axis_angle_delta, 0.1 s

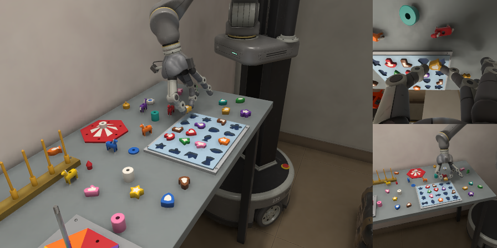R 495 272 862, -13 25 -96, -88 -48 0, 26, tips 0 -26 176, 30 111 167, 0 23 178, -30 111 167. Base. Camera 910 1042 1278, -41 -77 -49, -88 48 -2

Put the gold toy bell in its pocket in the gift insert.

position: -1.7 0.4 -1.3; rotation: 0.00 0.00 -1.00 9.5; gripper: 1.2; thumb: 0.0 0.3 -0.1; index: 0.0 0.0 0.0; middle: 0.0 -0.4 -0.1; ring: 0.0 0.0 0.0
base: 0.0 0.0 0.0
